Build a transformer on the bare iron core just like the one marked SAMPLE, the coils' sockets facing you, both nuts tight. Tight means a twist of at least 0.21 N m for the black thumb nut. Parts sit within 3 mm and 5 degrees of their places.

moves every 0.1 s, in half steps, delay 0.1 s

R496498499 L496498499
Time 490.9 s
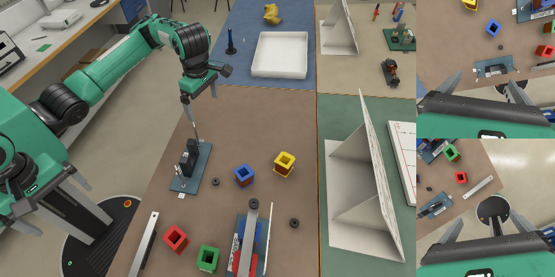C549 R407608304500600500439500421110e352566230 L481622388501600500439501420110e436592466

B503504504
B510513516
R501500503 L501500503 B519525530
B527536543
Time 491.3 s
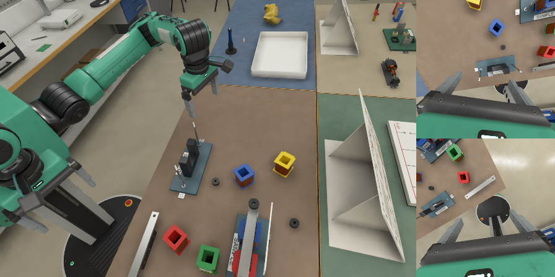C549 R414608310501600501443501418110e364566234 L484621396501600501443501418110e438592473

B532543551
B533546554
B532543552
B528537545
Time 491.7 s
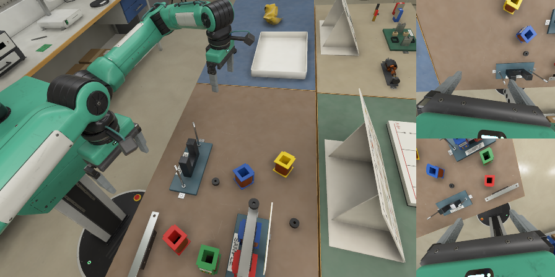C549 R444609334499600500456500410110e404566250 L500623430500600500456500410110e441593497

B520527534
B511515518
hold
hold
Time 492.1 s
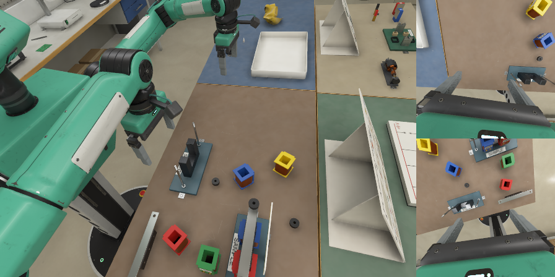C549 R454608344500600500462500408110e419566257 L503623444500600500462500407110e440592507

hold
hold
hold
hold
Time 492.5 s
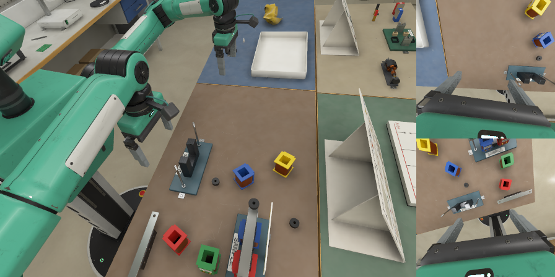C549 R454608344500600500462500408110e419566258 L503622443500600501462501408110e440592507

hold
R495500496 L495496496
R497512491
R497528482500502500500
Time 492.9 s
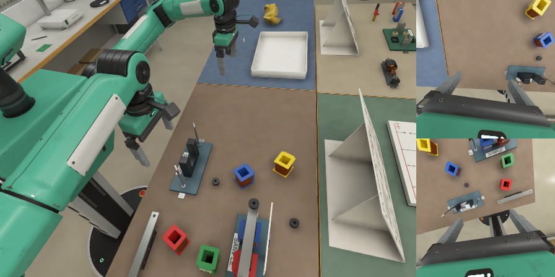C549 R454609344500600500462500408110e419566258 L503622443500600501462501408110e440592507

R494552467500506500500
R491576453500510500500
R491592443500512500500
R491596441500514500468e481546448
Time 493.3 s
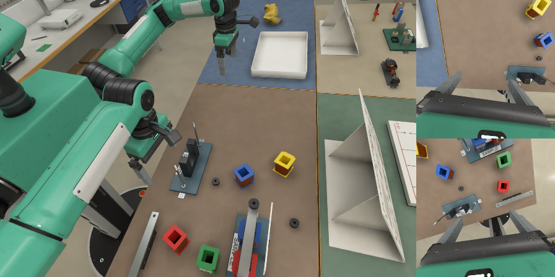C549 R453622336500600500457500410110e418572251 L503623443500600500462501407110e440592507

R491600441500516500500
R491600443500518500500
R491600443501518498500
R493600443501516498500
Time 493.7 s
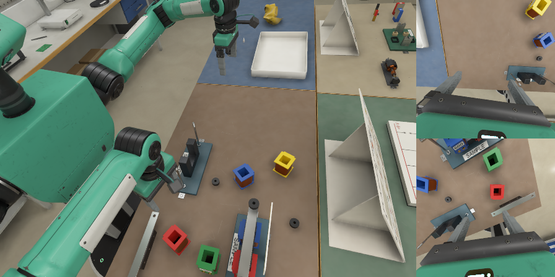C549 R452643324500600500446500416078e414583240 L503623443500600500462501408110e440593507

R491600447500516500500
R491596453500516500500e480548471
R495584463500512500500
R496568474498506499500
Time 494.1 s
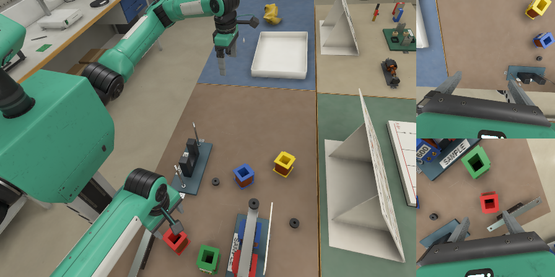C549 R451666313500600501437500423078e408597231 L503623443500600501462501408110e440593507

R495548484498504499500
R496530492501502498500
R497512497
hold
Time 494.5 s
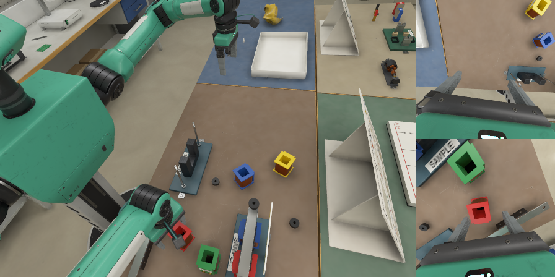C549 R451674310500600501435501424078e407602229 L503623443500600501462501408110e440593507

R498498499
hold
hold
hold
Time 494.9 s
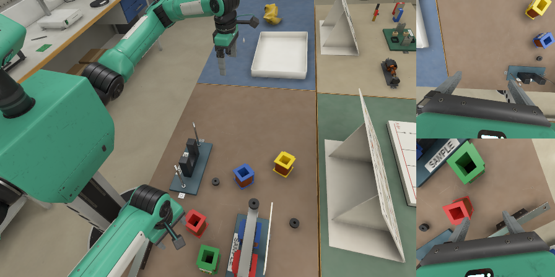C549 R451674311500600500435501424078e407602229 L503623443500600501462501408110e440593507

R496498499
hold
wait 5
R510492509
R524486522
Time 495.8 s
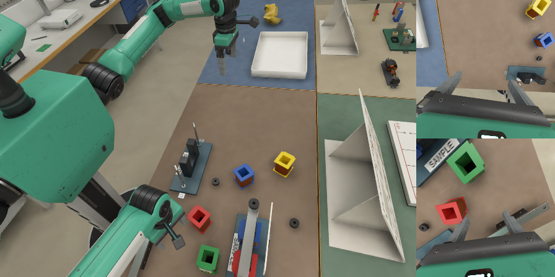C549 R451674311500600500435501424078e408601230 L503623443500600501462501408110e440593507

R548482540
R567480554500498500500
R568490559
R558502549e551504558
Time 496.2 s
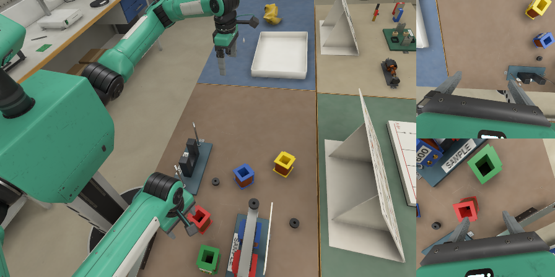C549 R460671318500600500436500424078e416601237 L503623443500600501462501407110e440593507

R535514530e532502539
R513518512e515506519
R501512503e508512509
hold
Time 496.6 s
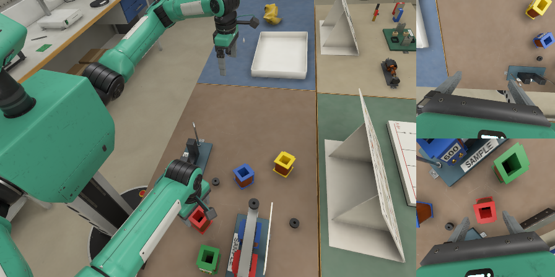C549 R469673326500600500436500423078e423601246 L503623443500600501462501408110e441593507

hold
hold
hold
hold
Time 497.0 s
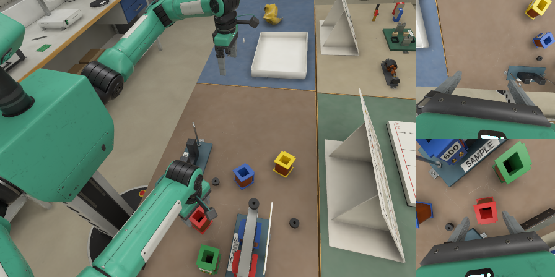C549 R469674326500600500436500423078e423602246 L503623443500600501462501408110e440592507

hold
R497510497
R497524497
R496538499
R496544499
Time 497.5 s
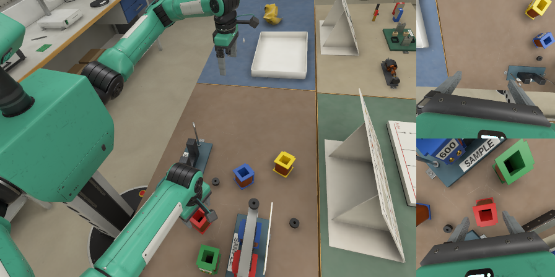C549 R469678326500600500436500423078e423605246 L503623443500600501462501408110e440592507

R496536499
R499522497
R498508499
hold
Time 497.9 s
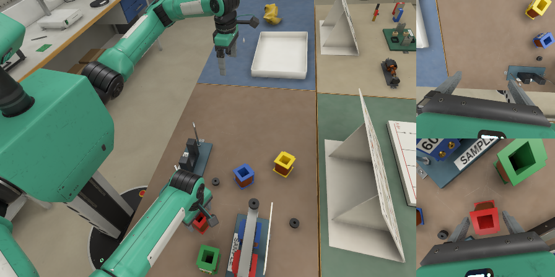C549 R469684326500600500436500423078e424608246 L503623443500600501462501408110e440592507

hold
R498498499500500500467
hold
hold
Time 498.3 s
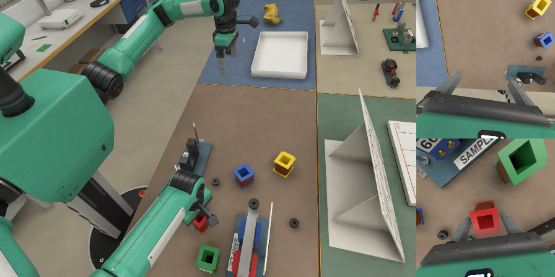C549 R469684326500600500436500423056e424608246 L503623443500600501462501408110e440592507

hold
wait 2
R497484497
R498466499
R497436510500496500500
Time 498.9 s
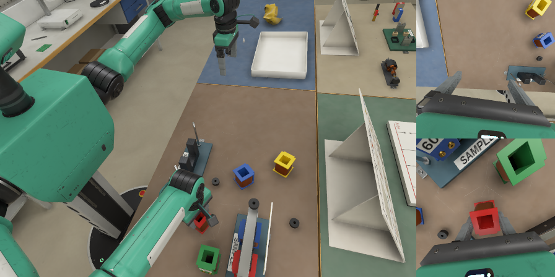C549 R469681326500600501436500423056e423606246 L503623443500600501462501408110e440592507

R491410522500492500500
R488396538500486500500
R484400552500482500500
R480404563500480500500e520448544
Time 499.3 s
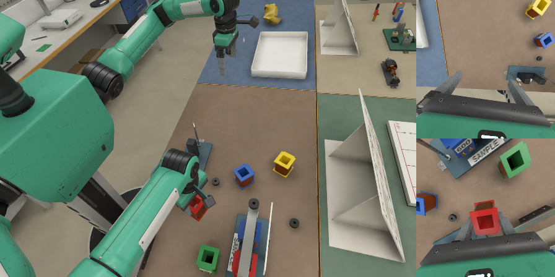C549 R467662333500600500443500418056e425596250 L503623443500600501462501408110e440592507

R478410571500480500500e521446553
R478416579500480500500
R476422585501480498500
R472434590501478498500
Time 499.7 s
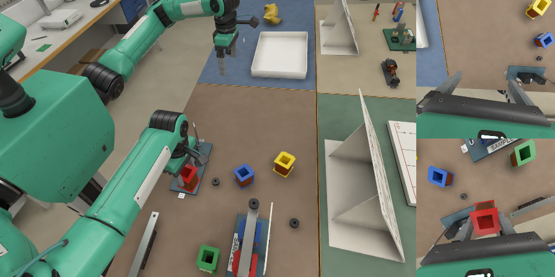C549 R463646347500600500454500411056e429588258 L503623443500600501462501407110e440593507

R473450594500478500500
R470482595500480500500
R474514590500482500500
R479542561502486501500
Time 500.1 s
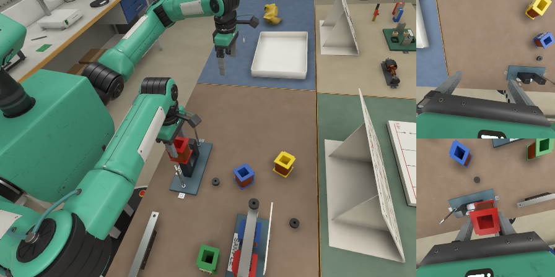C549 R457640370500600499470499405056e436583279 L503623443500600501462501408110e441592507

R489552530502492501500
R493546508
R496528501501498498500
R496512499
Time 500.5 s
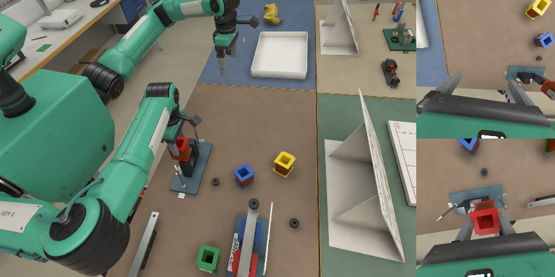C549 R456650374500600500474500403056e438589282 L503623443500600501462501408110e441592507

hold
hold
hold
hold
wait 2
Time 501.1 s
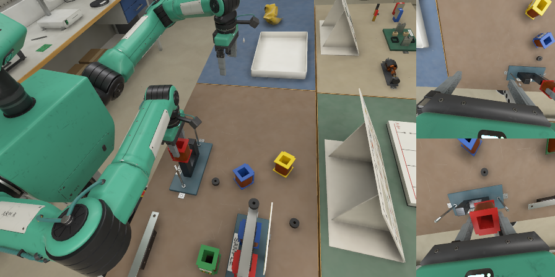C549 R456651374500600500474500403056e438589282 L503623443500600501462501408110e441592507

R496508499
R495520496500502500500
R495524496
R497520497
R496518499
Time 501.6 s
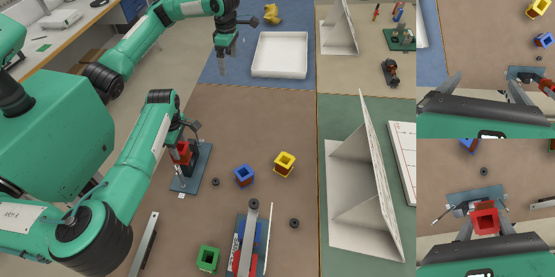C549 R455655374500600500473500404056e439591282 L503623443500600501462501408110e441592507

R496520499e503508505
R496530499e503512503
R498542499e505522504
R498550499e506532506
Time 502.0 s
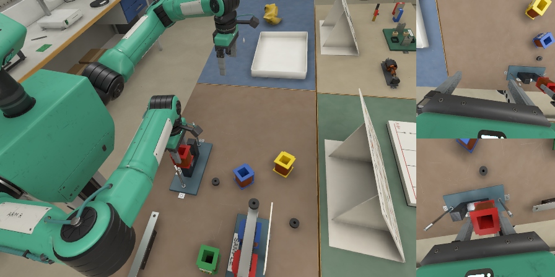C549 R455661374500600500473500404056e440594282 L503623443500600501462501408110e440592507

R496552499e505530504
R496542499
R496532499
R499516497
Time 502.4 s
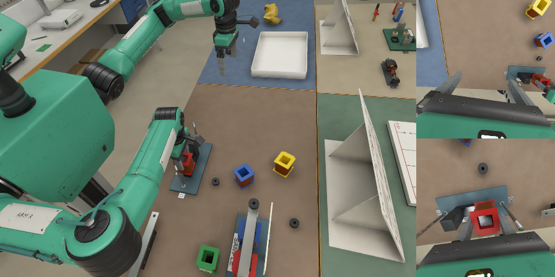C549 R455672374500600500473500404056e441600283 L503623443500600501462501408110e441592507

hold
hold
hold
R496498499500500500514
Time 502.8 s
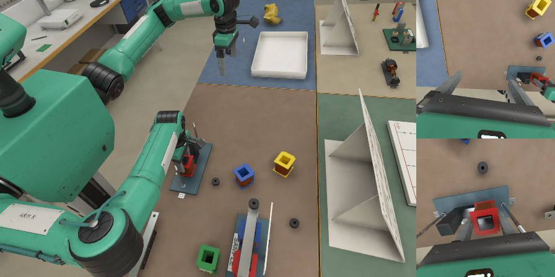C549 R455674374500600500473500404056e441600283 L503623443500600501462501408110e441592507

hold
hold
hold
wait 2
R498484499 L498504485500502500500
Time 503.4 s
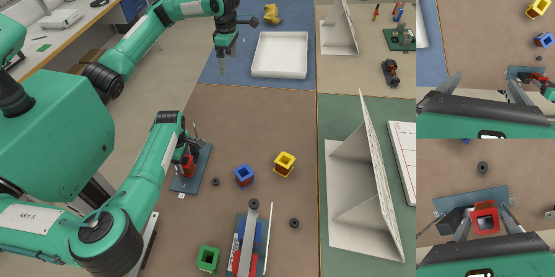C549 R455674374500600500473500404070e441600283 L503623443500600501462501408110e441592507

R498462499 L499512468500506500500e518496489
R499432497500502500500 L501526444500524500500e532492478
R494408492500506500500 L502538421500542500500
R484400470500522500500 L502542413500558500500
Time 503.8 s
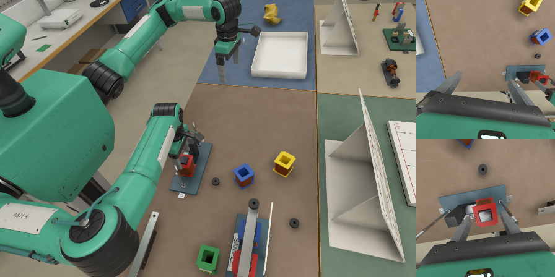C549 R455661373500600500472500404070e439593281 L504628432500600501447501415110e446590503

R473408446500542500482 L502542413499570497500
R460434419500556500500 L502542413499576497500
R451464403500564500500e453464408 L503542415498576499468e553488450
R448490392500568500500e445474401 L503544415500576500500
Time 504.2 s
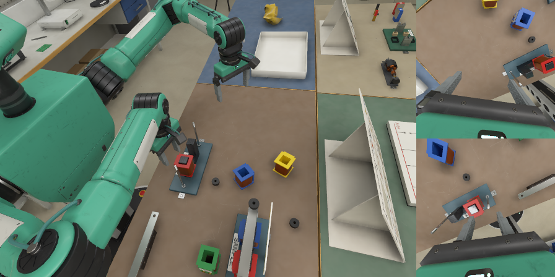C549 R449647361500600500444501417052e434585271 L505637417501600501415501447110e454585496

R447508389499570502500e440486397 L503546415500576500500
R445522393499570502500 L503544415498576499500
R445530393499570502500 L505544416498576499500
R448538398500568500500 L504546420498574499500
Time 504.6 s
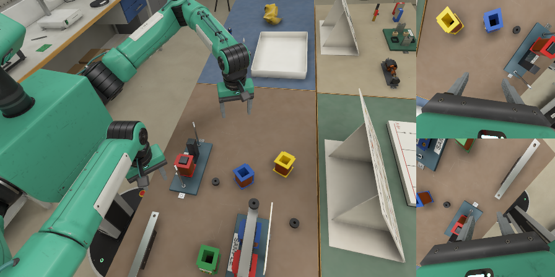C549 R437650335500600500408500461052e418582245 L506648397500600501400500508078e468582480

R450544399500566500500 L502548419498574499500e550504428
R452550405499566502500e420522421 L502550419498574499500e548504427
R455554410499562502500 L503550421499574497500e545510424
R462554427500546500500 L503552421501574498500e545520424
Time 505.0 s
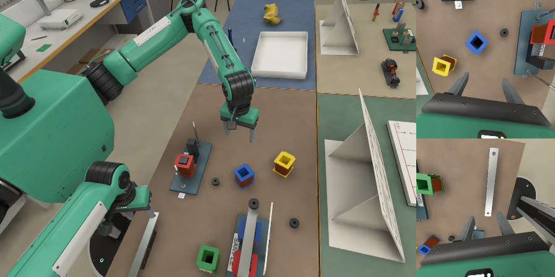C549 R429660317500600501400500503052e405585231 L507658382500600500415500553078e475583469

R471550445500530500500 L504554426500570500500e540524425
R483540467 L504556434498554499500e533526433
R490528486498506499500 L503554449498536499500e526524443
R494512498 L499540470498518499500
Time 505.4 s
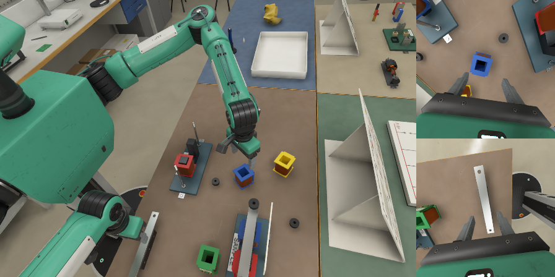C549 R424669307500600501402500522052e394592222 L508670367500600501447500585078e483587454

L500526487
L499512497
L498502499501500498500
hold
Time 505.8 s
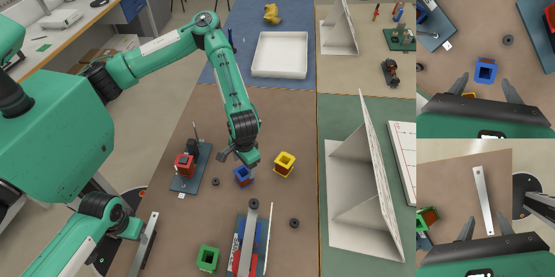C549 R424670307500600500403500523052e394592221 L508675364500600500451500587078e486590449

L498498499500500500500
hold
L497498501
L497496503
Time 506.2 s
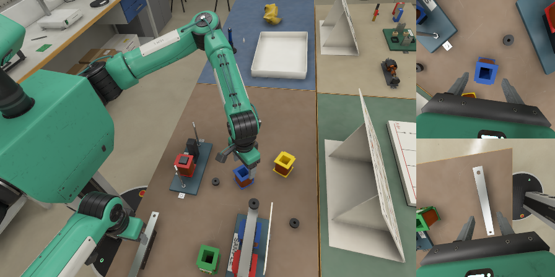C549 R424670307500600500403500523052e394592221 L508675364500600500451500587078e486590449

R500500500 L497496503
hold
L497498501
R497498501
hold
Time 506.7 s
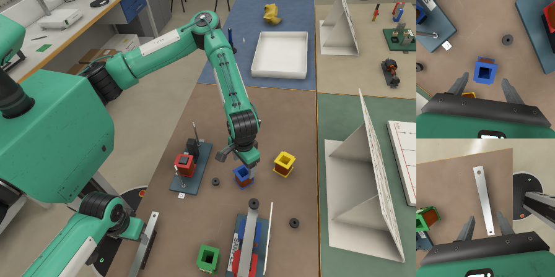C549 R424671307500600500403500523052e394593221 L508675364500600500451500587078e486590450

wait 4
L497510497
L497524497
L495538496
L497544497500502500500
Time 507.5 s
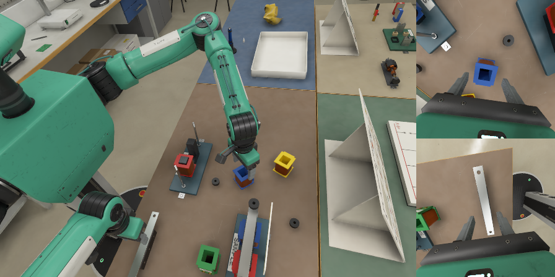C549 R424671307500600500403500523052e394593221 L508678363500600500451500587078e486592448

L497538497
L499522497
L498508499
hold
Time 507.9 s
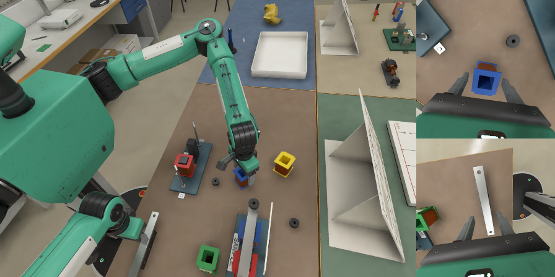C549 R424671307500600500403500523052e394592221 L508685363500600500452500588078e487596447

hold
L498498499500500500467
Le500492492
hold
